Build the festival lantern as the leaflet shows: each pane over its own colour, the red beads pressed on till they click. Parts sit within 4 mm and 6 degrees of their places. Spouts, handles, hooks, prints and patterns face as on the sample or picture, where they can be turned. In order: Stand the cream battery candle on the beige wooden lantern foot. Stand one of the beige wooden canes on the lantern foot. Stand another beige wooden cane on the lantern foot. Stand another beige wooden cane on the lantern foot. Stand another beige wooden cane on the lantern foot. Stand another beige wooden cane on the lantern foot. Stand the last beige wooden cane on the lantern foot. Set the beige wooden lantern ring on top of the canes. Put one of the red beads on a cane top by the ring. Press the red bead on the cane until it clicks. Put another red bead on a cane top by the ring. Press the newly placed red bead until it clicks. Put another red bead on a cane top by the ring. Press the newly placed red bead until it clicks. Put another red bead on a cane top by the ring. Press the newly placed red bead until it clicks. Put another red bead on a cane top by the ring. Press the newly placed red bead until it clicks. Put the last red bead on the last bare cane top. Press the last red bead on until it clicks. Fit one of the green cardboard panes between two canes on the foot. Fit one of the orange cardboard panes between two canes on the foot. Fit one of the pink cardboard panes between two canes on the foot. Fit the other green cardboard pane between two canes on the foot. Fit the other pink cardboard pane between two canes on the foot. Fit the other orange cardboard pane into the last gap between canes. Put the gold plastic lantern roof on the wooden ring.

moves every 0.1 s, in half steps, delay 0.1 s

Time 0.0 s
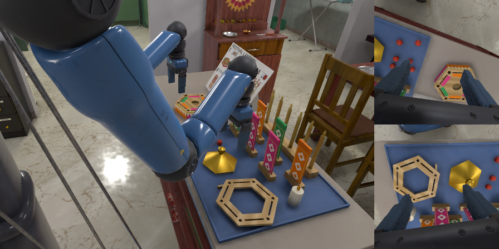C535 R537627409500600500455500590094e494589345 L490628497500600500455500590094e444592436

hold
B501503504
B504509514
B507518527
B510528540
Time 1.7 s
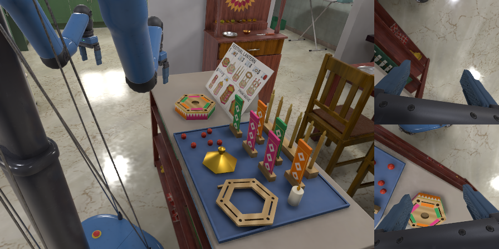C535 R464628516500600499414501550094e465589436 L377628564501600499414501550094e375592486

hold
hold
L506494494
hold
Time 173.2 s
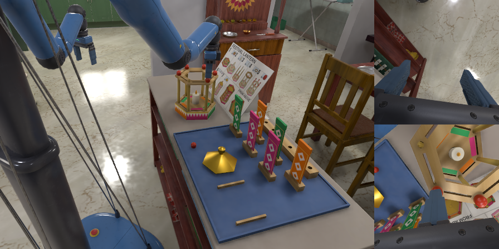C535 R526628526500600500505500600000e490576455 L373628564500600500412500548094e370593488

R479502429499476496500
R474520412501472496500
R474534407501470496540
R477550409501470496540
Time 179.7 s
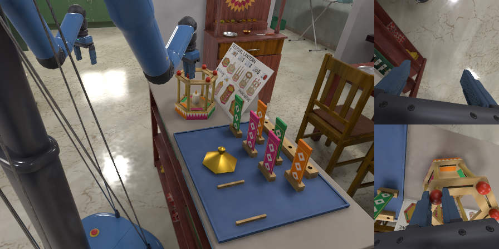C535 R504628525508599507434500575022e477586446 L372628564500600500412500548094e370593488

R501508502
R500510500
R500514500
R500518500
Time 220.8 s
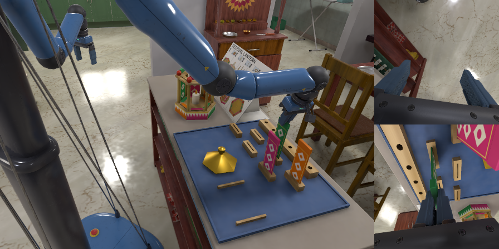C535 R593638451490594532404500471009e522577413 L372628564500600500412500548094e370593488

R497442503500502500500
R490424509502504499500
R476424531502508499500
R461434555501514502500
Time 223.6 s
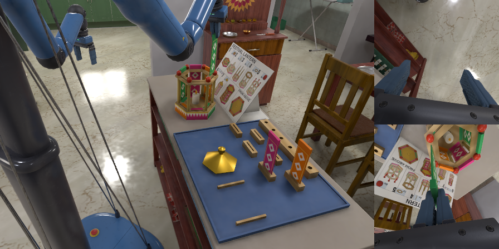C535 R532584538515594531410500543009e493571460 L373628564500600500412500548094e370593488

R500512500500502500500
R500524500
R499526498500502500500
R499520498
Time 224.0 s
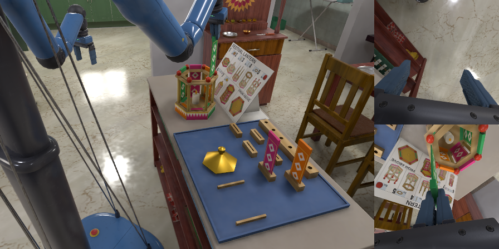C535 R532586538515594531410500543009e492572459 L372628564500600500412500548094e370593488

R500518500
R500522500
R499542498
R500564500
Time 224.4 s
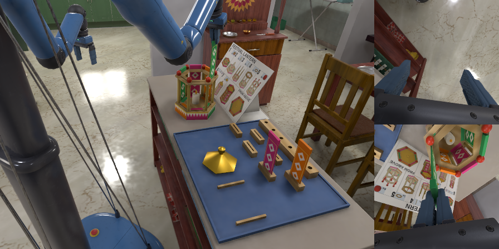C535 R532590538515594531410500544009e492573457 L372628564500600500412500548094e370593488

R500576500
R500584500
R500586500
R499586498
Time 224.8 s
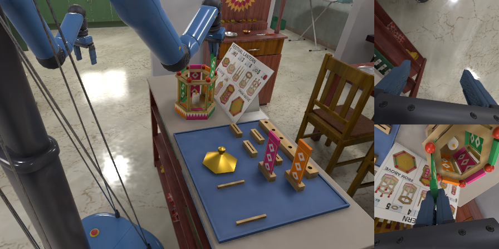C535 R532607538515594530410500544009e489578453 L372628564500600500412500548094e370593488

R499584498
R500578500
R500560500
R499540498
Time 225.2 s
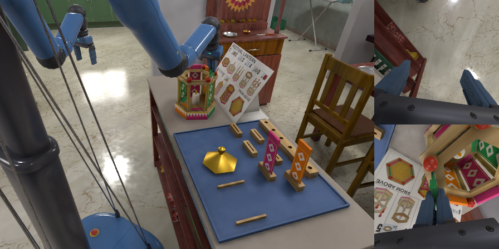C535 R532626538515594530410500544009e488581450 L372628564500600500412500548094e370593488

R499518498
hold
R500498500
hold
R500498500500500500523
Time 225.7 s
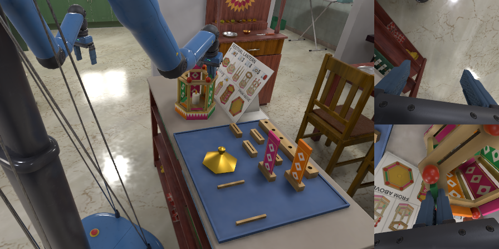C535 R532632538515594531410500544009e487582449 L372628564500600500412500548094e370593488

hold
hold
hold
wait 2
R499498498
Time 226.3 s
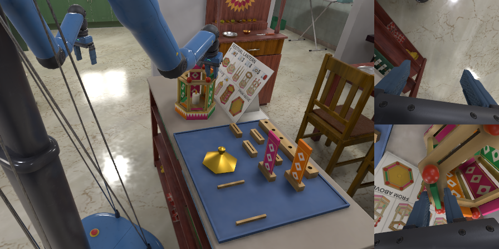C535 R532632538515594531410500544032e487582449 L372628564500600500412500548094e370593488

R499486496
R496474489
R498458473502504499500
R500450456504508499500
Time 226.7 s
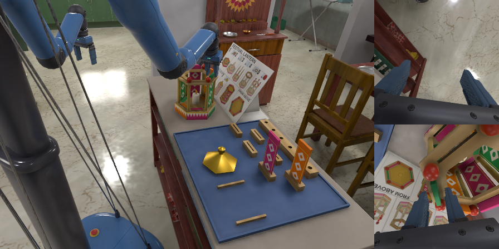C535 R532629537515594531410500544032e487582448 L372628564500600500412500548094e370593488

R512458433505516496500
R522474413507524496540
R529486400507524496540
R533492399504522494540
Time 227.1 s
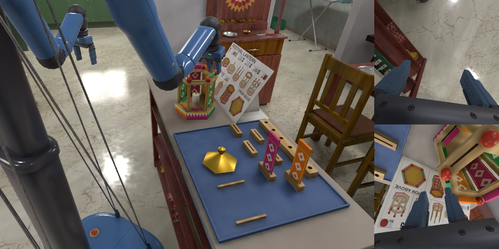C535 R533620526520593532415500552032e484589438 L372628564500600500412500548094e370593488

R535496399504522494540
R535498399504522494528
R535500399504520494500
R533500399504520494500
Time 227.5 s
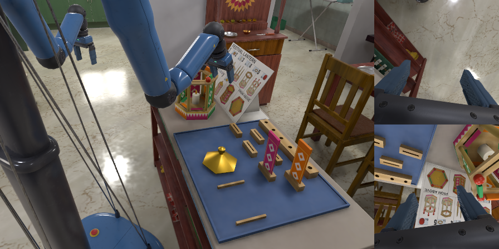C535 R541618501530590532426500567080e480596422 L372628564500600500412500548094e370593488

R535500399504520494500
R537502400504520494500
R538504402504520494500
R538506402502520493500
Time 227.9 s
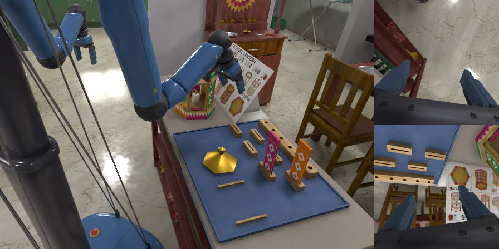C535 R549619479538587531437500578080e474599410 L372628564500600500412500548094e370593488

R540510403504520492500
R542512402504520492500
R544514402504520492500
R545514404503520491500
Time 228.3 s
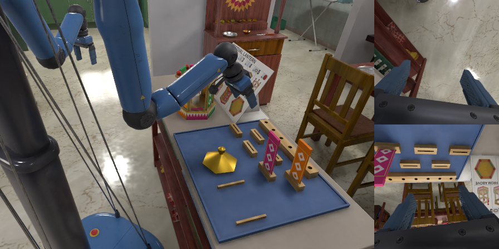C535 R558621457547584527449500586080e467600402 L372628564500600500412500548094e370593488

R545516406503520491500
R548516407502520493500
R544518414502520493500
R538518429502516493500
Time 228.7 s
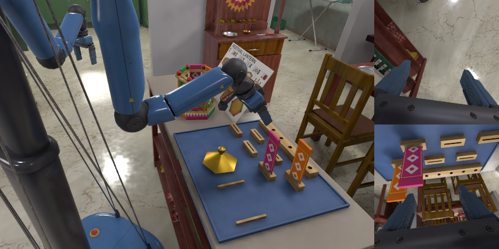C535 R568624436555580522463500593080e463600400 L372628564500600500412500548094e370593488

R530520457501510496500
R524518484
R512512498499502498500
R503504501
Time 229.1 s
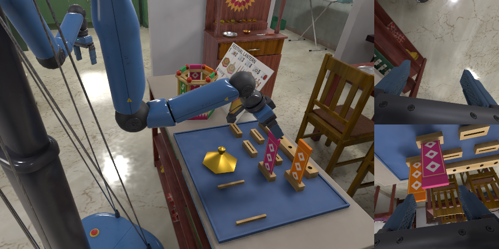C535 R575628426559578519470500595080e464600400 L372628564500600500412500548094e370593488

hold
hold
hold
R509510501
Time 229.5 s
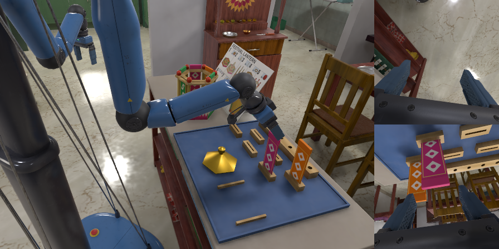C535 R575629426560578518471500596080e463600400 L372628564500600500412500548094e370593488

R518522505
R523526507
R521524506
R511514503
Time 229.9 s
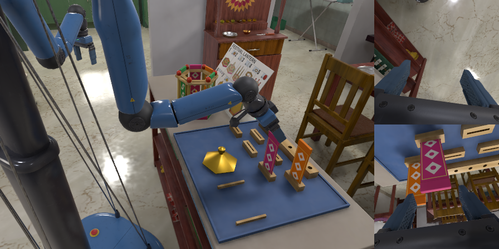C535 R578633427560578518471500596080e466600400 L372628564500600500412500548094e370593488

hold
hold
R498498501500502500475
hold
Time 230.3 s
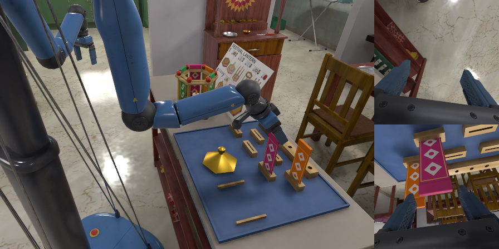C535 R580635427560578518471500596080e467600401 L372628564500600500412500548094e370593488

R500500500
hold
hold
hold
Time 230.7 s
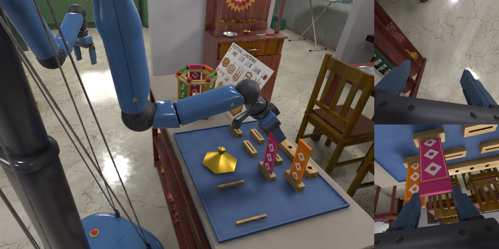C535 R580635427560578518472500596059e467600401 L372628564500600500412500548094e370593488

hold
R500500500500500500495
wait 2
R500486500
R500468500
R499442503500498500500
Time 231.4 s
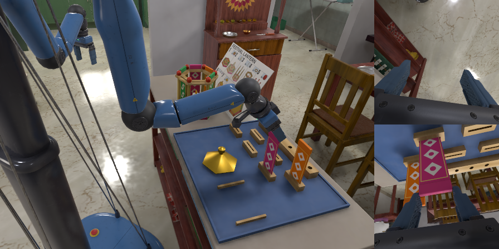C535 R580632427560578518472500596059e467600401 L372628564500600500412500548094e370593488

R494426508500494500500
R481426531500486500500
R465436555499476503500
R454444572499468503500
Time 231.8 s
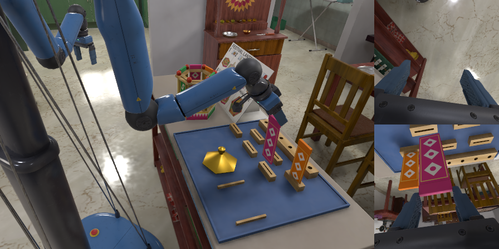C535 R577618432558578522464500593059e470600401 L372628564500600500412500548094e370593488

R450448581501464502500
R447450584501464502500
R445452585501464502500
R446456587501464502500
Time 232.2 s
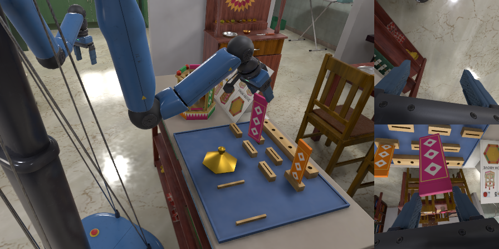C535 R566606449550579536441500581059e472600403 L372628564500600500412500548094e370593488

R447458589501464502500
R447460589498466501500
R445460589498466501500
R444460587501466502500
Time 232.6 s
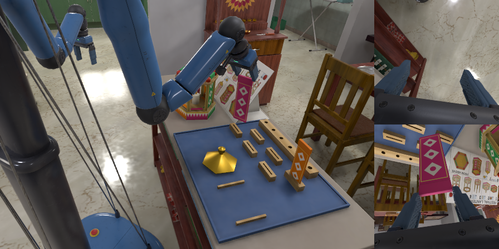C535 R554597469539580546423501563059e476599407 L372628564500600500412500548094e370593488

R444460587501466502500
R444462587501468502500
R446464587498468501500
R444466587498466501500
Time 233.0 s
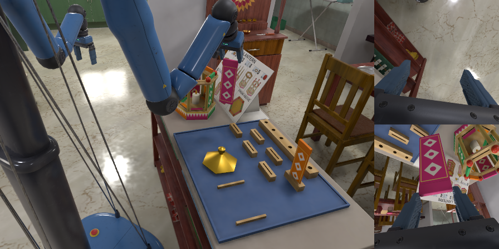C535 R541588488525580554409500542059e482597416 L372628564500600500412500548094e370593488

R444466587500468500500
R444468587501468502500
R443468585499468503500
R443468585498468501500
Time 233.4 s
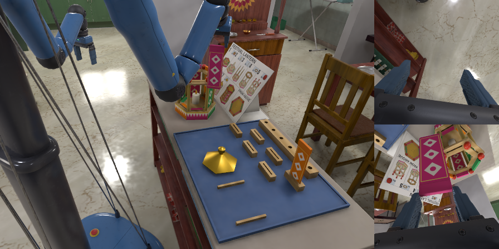C535 R529581507511581558402500518059e487592429 L372628564500600500412500548094e370593488

R445470583500470500500
R450482573500472500500
R458496560500478500500
R476512535500488500500
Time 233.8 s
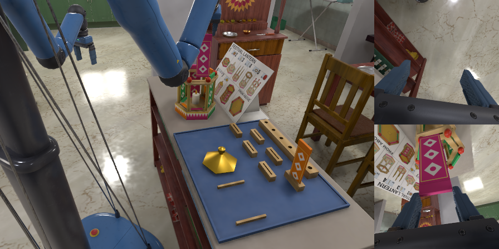C535 R517577525498582557400500496059e489585442 L372628564500600500412500548094e370593488

R492520513500494500500
R498516501
hold
hold
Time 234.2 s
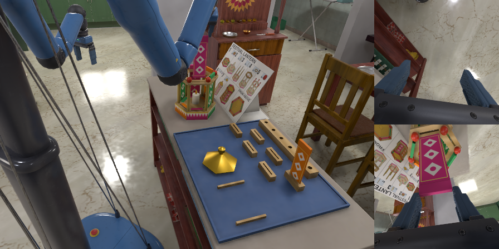C535 R515580528495582557400500492059e488585443 L372628564500600500412500548094e370593488

hold
R500512500500502500500
R497524499
R497526499
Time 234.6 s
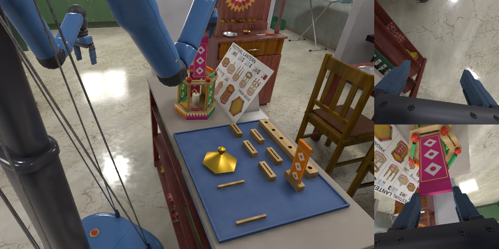C535 R515582528496582557400500493059e488586443 L372628564500600500412500548094e370593488

R499522498
R501518497
R502520499
R500538500
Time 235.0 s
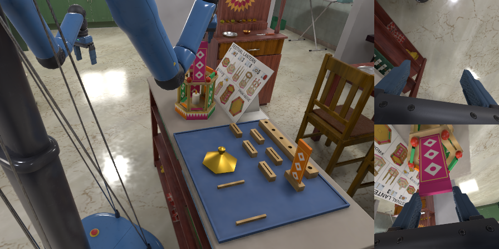C535 R515586528496582557400500493059e486587440 L372628564500600500412500548094e370593488

R500560500
R500574500
R499580498
R499584498
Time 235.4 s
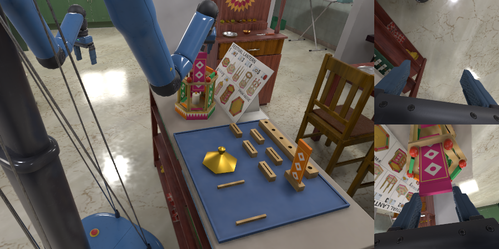C535 R515600528496582557400500493059e483591435 L372628564500600500412500548094e370593488

R499584498
R500584500
R500578500
R499560498
